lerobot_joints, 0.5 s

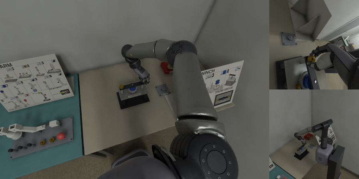R joints 101 30 45 68 115 96 -2, 487 -252 171, 1 0 -100, -88 -48 0, 17, tips 12 24 104, 20 53 105, 5 55 105, -8 35 48. Torso joints 844. Base. Head -24 57. Camera 115 -30 743, 49 -22 -84, -41 -91 0
{"j1.pos": 101.3, "j2.pos": 30.4, "j3.pos": 45.2, "j4.pos": 67.7, "j5.pos": 115.3, "j6.pos": 96.0, "j7.pos": -2.2, "grip.pos": 21, "thumb_x.pos": 11.8, "thumb_y.pos": 24.1, "thumb_z.pos": 103.8, "index_x.pos": 20.1, "index_y.pos": 53.2, "index_z.pos": 105.0, "middle_x.pos": 4.6, "middle_y.pos": 54.8, "middle_z.pos": 104.6, "ring_x.pos": -8.1, "ring_y.pos": 34.5, "ring_z.pos": 48.1, "t1.pos": 843.9, "forward.pos": 0.0, "left.pos": 0.0, "turn_left.pos": 0.0, "pan.pos": -24.0, "tilt.pos": 57.4}

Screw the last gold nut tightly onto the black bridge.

{"j1.pos": 96.9, "j2.pos": 41.4, "j3.pos": 50.5, "j4.pos": 58.6, "j5.pos": 143.6, "j6.pos": 87.8, "j7.pos": 47.3, "grip.pos": 3, "thumb_x.pos": 14.9, "thumb_y.pos": 38.4, "thumb_z.pos": 99.3, "index_x.pos": 18.7, "index_y.pos": 47.1, "index_z.pos": 102.5, "middle_x.pos": 4.6, "middle_y.pos": 48.8, "middle_z.pos": 102.1, "ring_x.pos": -9.1, "ring_y.pos": 35.9, "ring_z.pos": 46.8, "t1.pos": 843.8, "forward.pos": -0.1, "left.pos": 0.0, "turn_left.pos": 0.0, "pan.pos": -24.0, "tilt.pos": 57.3}
